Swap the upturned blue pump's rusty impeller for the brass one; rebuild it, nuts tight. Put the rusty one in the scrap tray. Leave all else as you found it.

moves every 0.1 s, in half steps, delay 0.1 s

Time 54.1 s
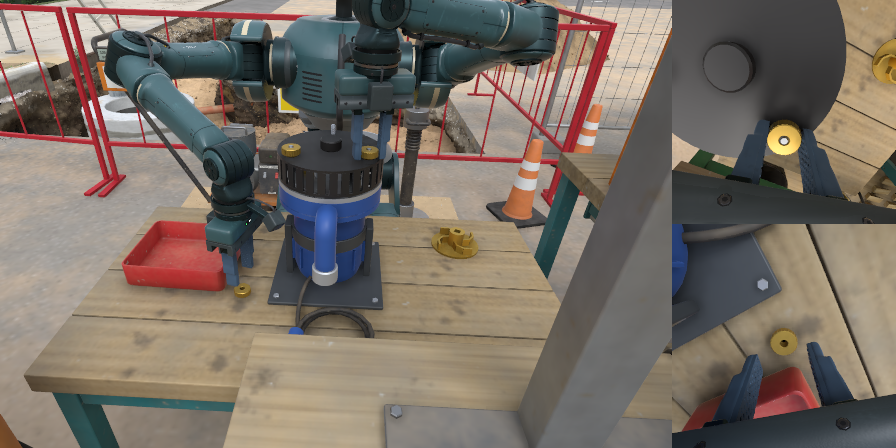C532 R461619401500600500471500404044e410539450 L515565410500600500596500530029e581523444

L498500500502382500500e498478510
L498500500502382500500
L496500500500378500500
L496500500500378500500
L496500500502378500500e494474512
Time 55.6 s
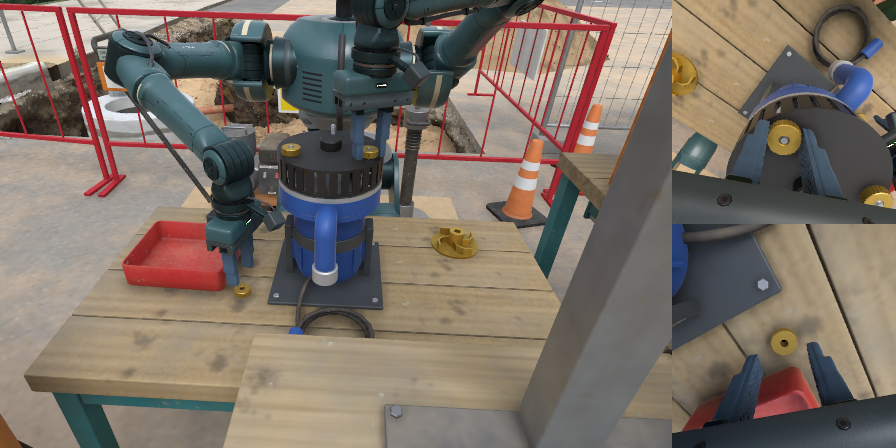C532 R460619401500600500471500404044e410539450 L515564411500600500419500441029e575503455

L498500498500428500500
hold
hold
hold
L500500498500550500510
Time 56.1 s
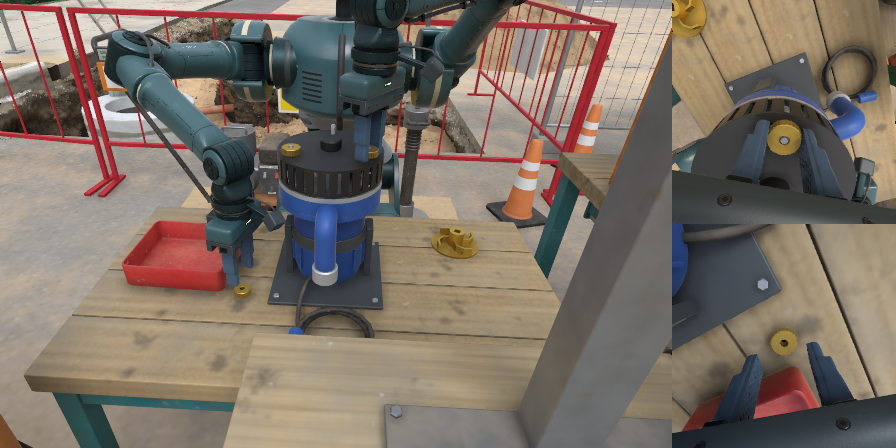C532 R460619401500600500471500404044e410539450 L515564411500600500442500419029e573501456

L500500498500600500509
L500500500500620500500e517524482
L500500500500622500500
L500500500498620500500
L500500500498620500500
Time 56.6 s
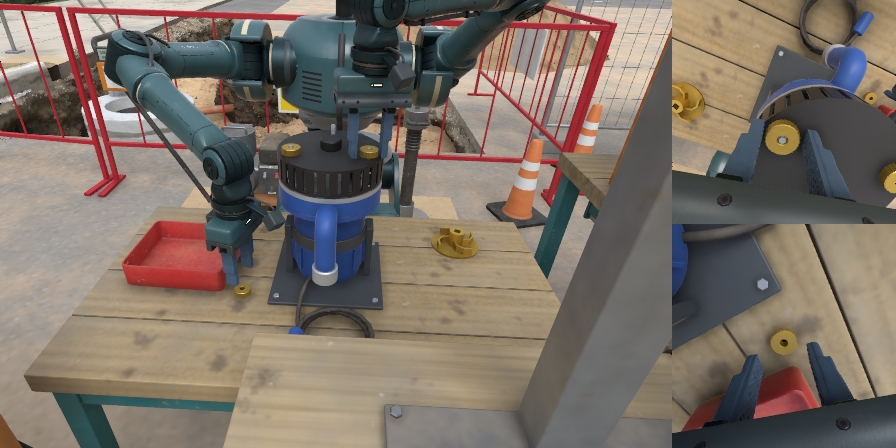C532 R460619401500600500471500404044e410539450 L515564410501600500400501498038e576506453

L500500500500620500500e508522488
L500500500500620500500
L500500500500620500500
L500500500500620500500
L500500500500622500500
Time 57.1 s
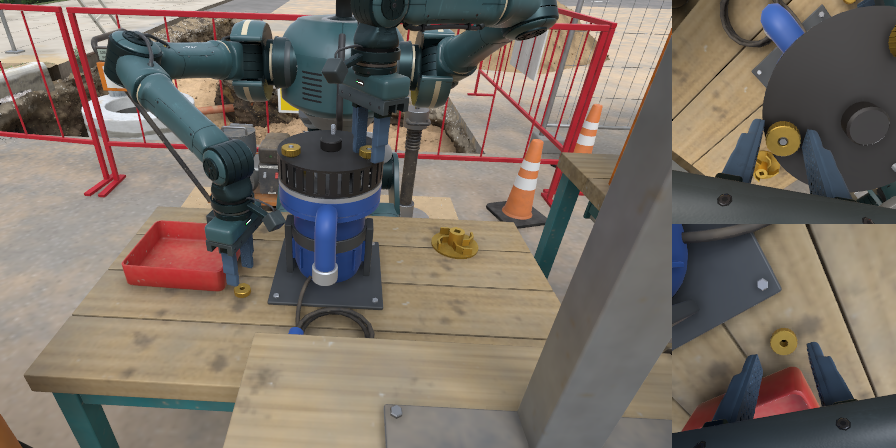C532 R460619401500600500471500404044e410539450 L515564410500600500464500593038e579515448

L500500500500622500500e504520490
L500500500500620500500
L500500500500618500500
L500502500500618500500
L500500500498620500500e502516494
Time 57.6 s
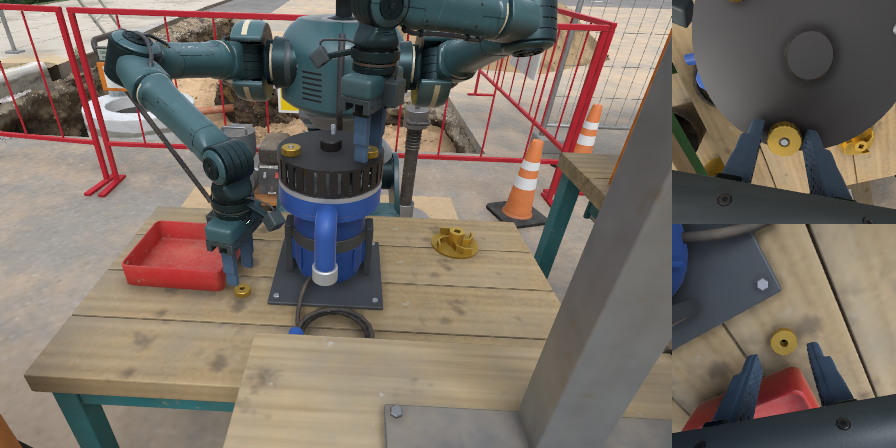C532 R460619401500600500471500404044e410539450 L515564410500600500568500573038e580521445

L500500500498622500500
L500500500500620500500
L500502500500622500500
L500500500500620500500e500514494
L500500500500620500500
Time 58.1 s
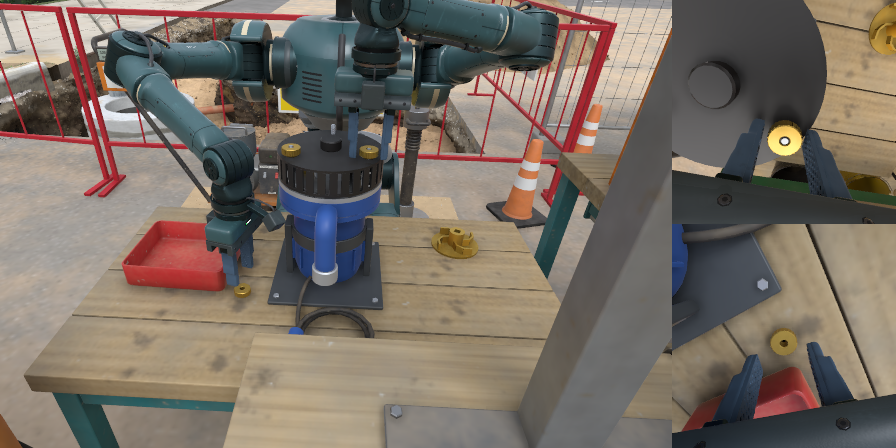C532 R460619401500600500471500404044e410539450 L515564410500600500598500480038e580525443

L500500500500604500462
L500500500500522500500
L500500500500432500500
L500500500500390500500e500478508
L498500500500382500500
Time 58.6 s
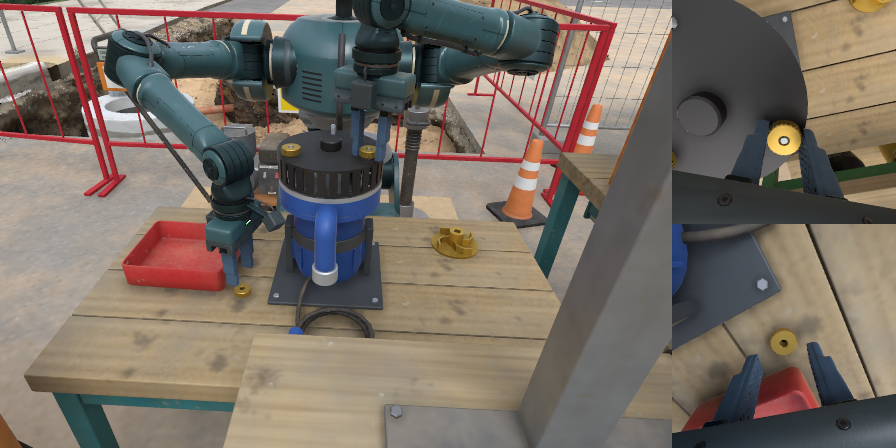C532 R460619401500600500471500404044e410539450 L515564410500600500596500473029e581525443

L498500500502380500500
L498500502502380500500
L498500502500382500500e498478508
L498500502500382500500
L498500500502382500500
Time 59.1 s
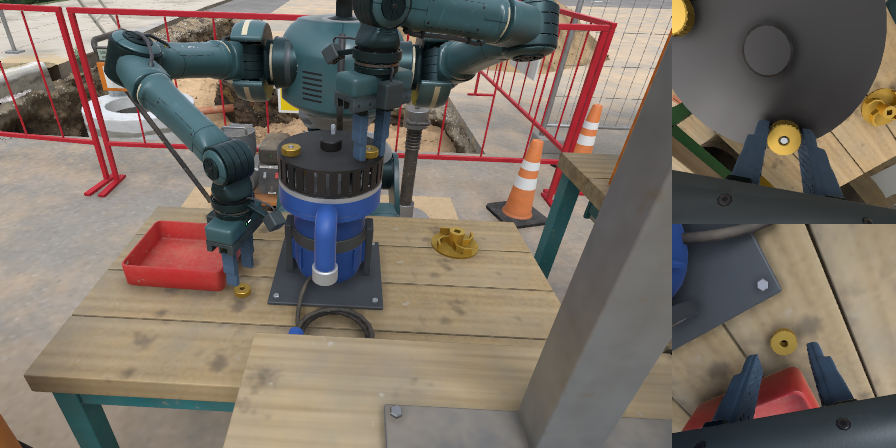C532 R461619401500600500471500404044e410539450 L515564410500600500567500575029e581520445

L498500500502380500500
L498500500502380500500e494474512
L496500500502380500500
L496500500500382500500
L496500500500382500500
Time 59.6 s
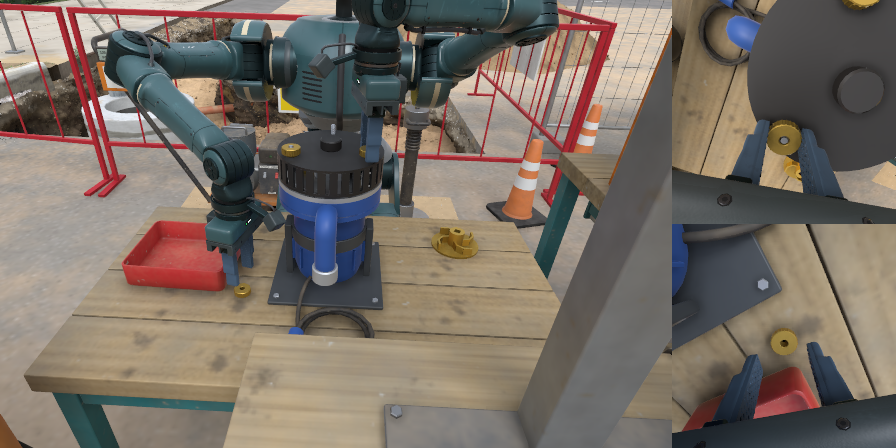C532 R461619401500600500471500404044e410539450 L515564410501600500462500593029e579514448

L496498500502382500500
L498500500500380502500e492472516
L498500498500380502500
L498500498500380500500
L498500498500380500500
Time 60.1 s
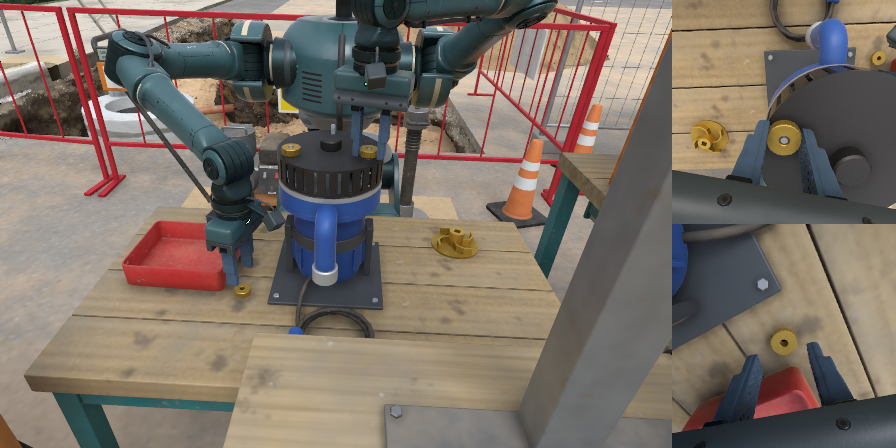C532 R460619401500600500471500404044e410539450 L515564411501600500400501508029e577508452

L498500498500380502500e485470518
L498500498500382500500
L498500498500380500500
L498500498500380500500
L498500500500380500500
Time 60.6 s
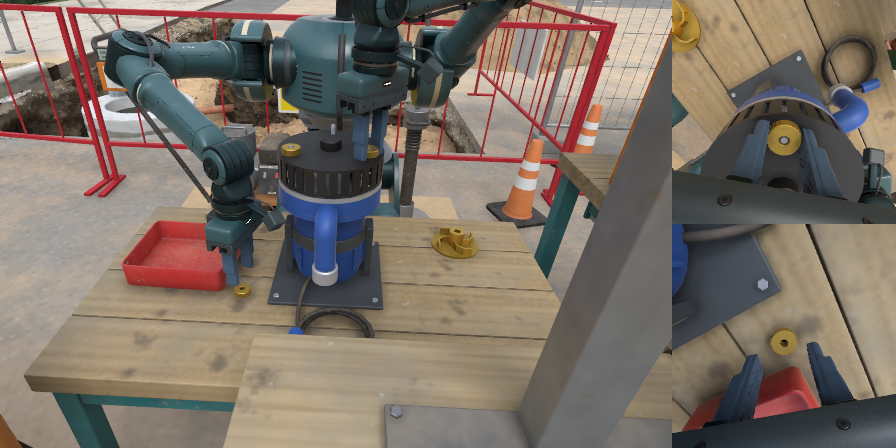C532 R460619401500600500471500404044e410539450 L515564411501600500449500414029e573501457

L498500500500380500500
L500500500500390500500e473472523
L500500500500430502500
L500500500500474500500
hold
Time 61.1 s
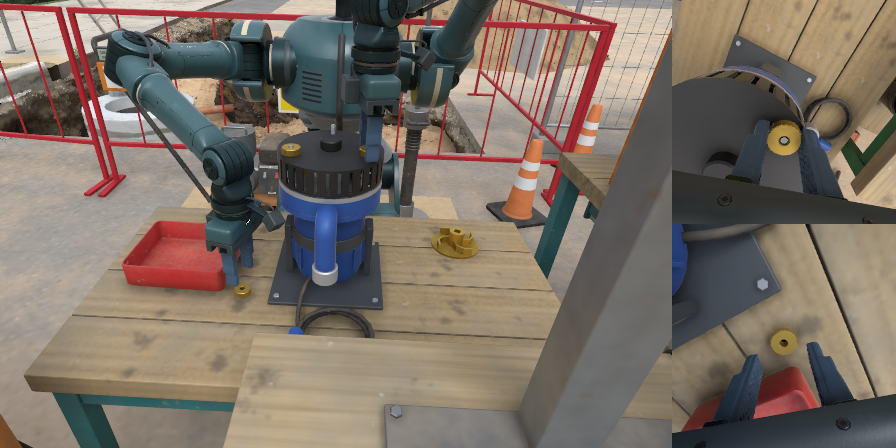C532 R460619401500600500471500404044e410539450 L515564410500600500522500403029e568495461

hold
L500500500500550500510
L500500500500600500509
L500500500500618500500
L500500500500620500500
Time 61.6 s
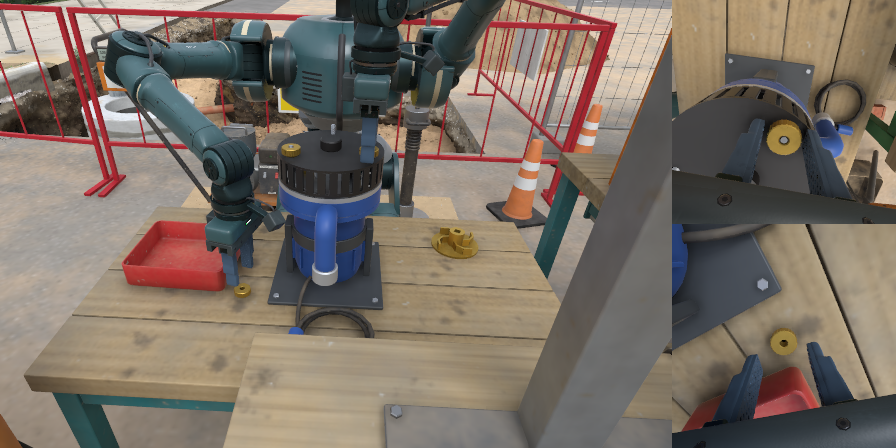C532 R460619401500600500471500404044e410539450 L515564410500600500476500403038e571498459

L500500500500618500500
L500500500500618500500e516524484
L500500500498618500500
L500500500498620500500
L500500500500620500500
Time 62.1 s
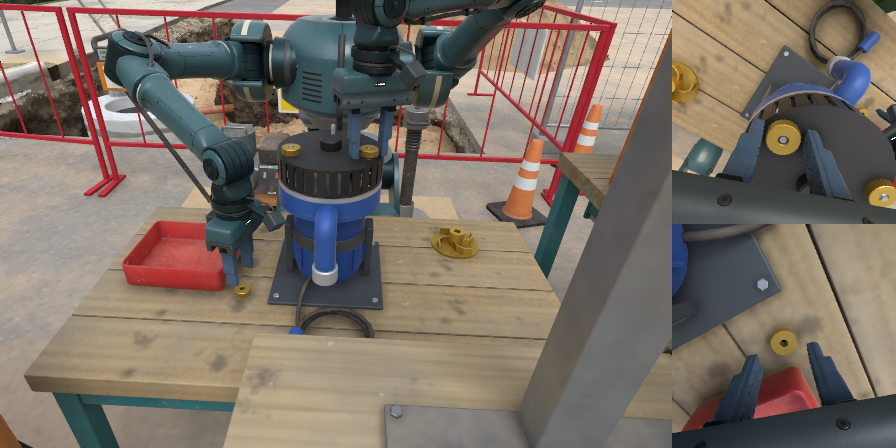C532 R460619401500600500471500404044e410539450 L515564410500600500401500489038e577507453

L500500500500620500500
L500500500500618500500e508522488
L500500500500618500500
L498500500500618500500
L500500500500620500500
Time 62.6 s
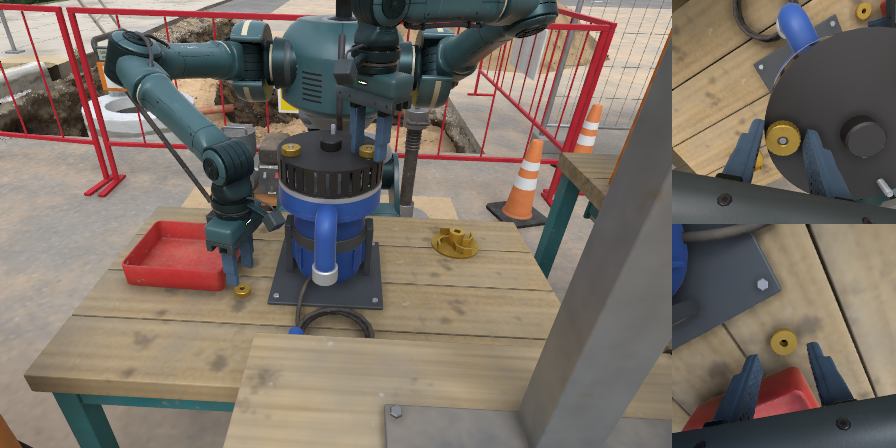C532 R460619401500600500471500404044e410539450 L515564410500600500437500578038e579512449

L500500500498620500500e506518490
L500500500498620500500
L500500500500618500500
L500502500500618500500
L500502500500620500500e502518492
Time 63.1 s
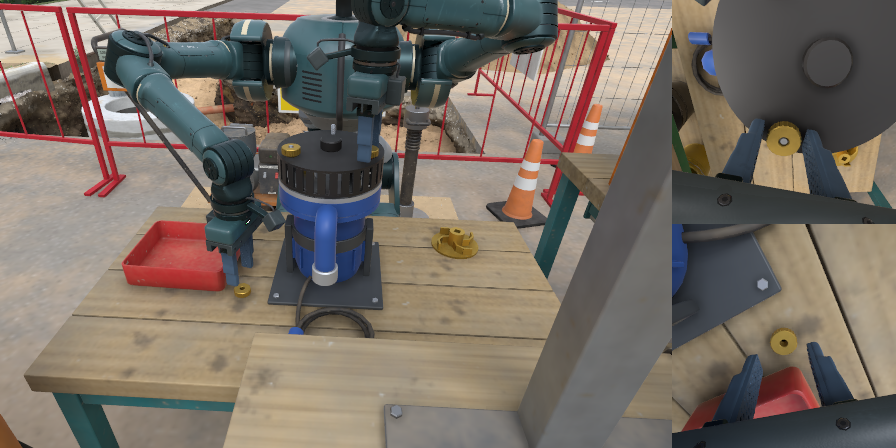C532 R460619401500600500471500404044e410539450 L515564410500600500542500591038e580519446

L500500500500622500500
L500500500500620500500
L500500500500618500500
L500500500498620500500e500514496
L500500500498620500500
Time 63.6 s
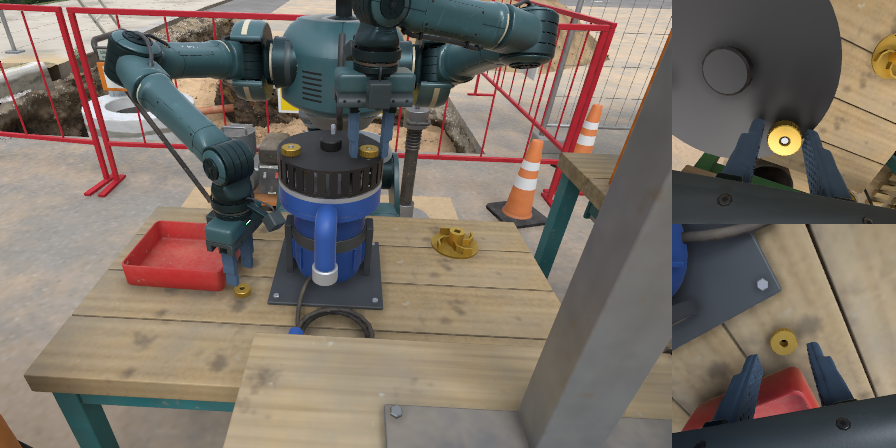C532 R460619401500600500471500404044e410539450 L515564410500600500600500503038e580524444

L500500500498620500500
L500500500500604500462
L500500500500520500500
L500500500500432500500e500486504
L500500500502388500500
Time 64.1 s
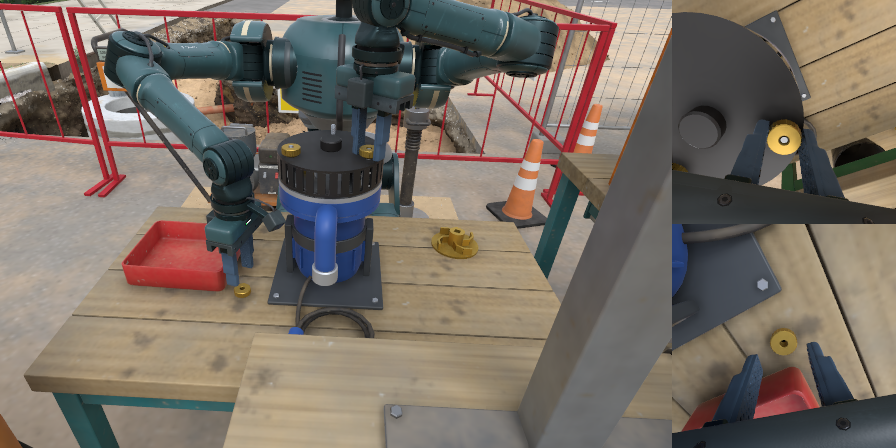C532 R460619401500600500471500404044e410539450 L515564410500600500583500444029e580528443

L500500500502380500500
L498500502502378500500
L498500502500378500500e498478508
L498500502502380500500
L498500502502380500500
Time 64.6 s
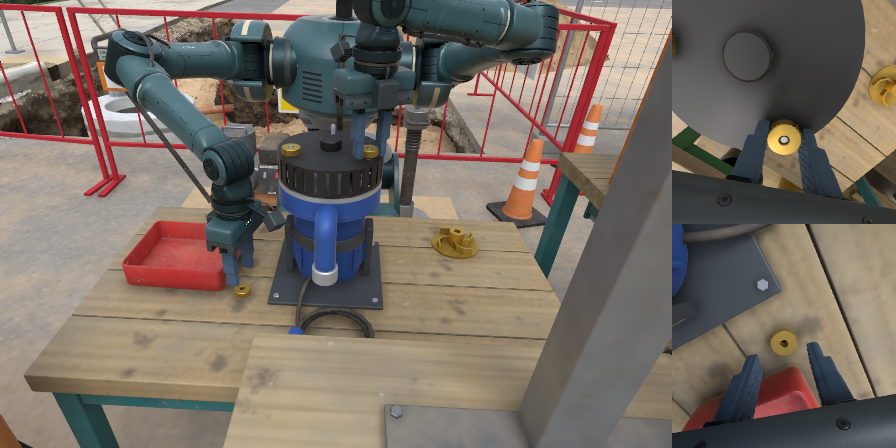C532 R461619401500600500471500404044e410539450 L515564410500600500581500559029e581522445

L498500500502380500500e496478510
L498500500502380500500
L496500500502378500500
L496500500502380500500
L496500500500378500500e496474512
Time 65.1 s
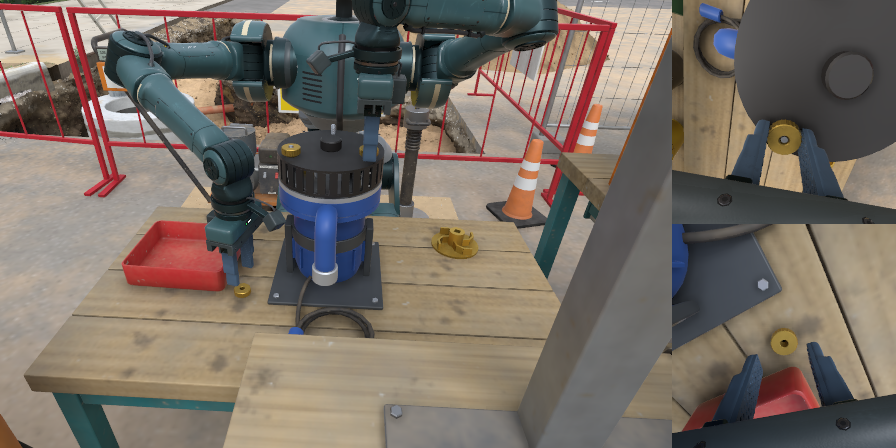C532 R461619401500600500471500404044e410539450 L515564410501600500482500598029e580516447

L496500500500380500500
L496500500500380502500
L496500498500380502500e492474516
L498500498500380500500
L498500498500380500500
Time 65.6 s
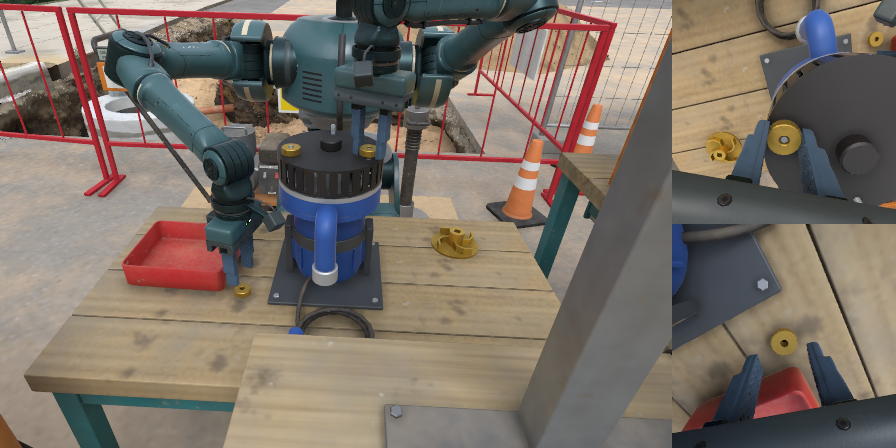C532 R460619401500600500471500404044e410539450 L515564411501600500407501537029e578511450

L498500498500380502500
L498500498500380502500e485470518
L498500498500380502500
L498500498500386500500
L498500498500430500500
